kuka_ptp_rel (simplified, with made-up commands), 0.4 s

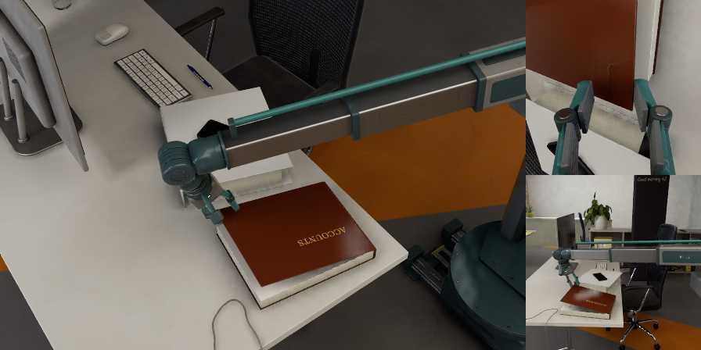R joints 22 84 247 247 -5 -107 76, 837 -343 844, -40 7 -91, 90 -15 -41, 39. Torso joints 667. Base. Camera 1345 568 2112, -38 -55 -74, -81 59 -3

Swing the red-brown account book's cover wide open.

PTP_REL {A1 0.31, A2 2.52, A3 -12.7, A4 -12.6, A5 0.47, A6 0.26, A7 -0.31}
GRIP(39.0)
